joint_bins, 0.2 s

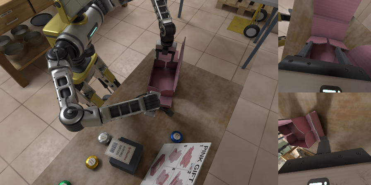R joints 84 55 -88 88 -69 74 -149, 482 -216 79, -2 47 -88, -3 -88 -47, 0. L joints 113 23 -123 91 -68 68 -32, 472 110 82, 0 0 -100, 100 2 0, 76. Torso joints 381. Base. Camera 552 -661 846, -17 54 -82, 96 27 -2

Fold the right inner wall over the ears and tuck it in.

132 121 130 132 126 129 138 32 128 128 128 128 128 128 128 176 128 128 128 128
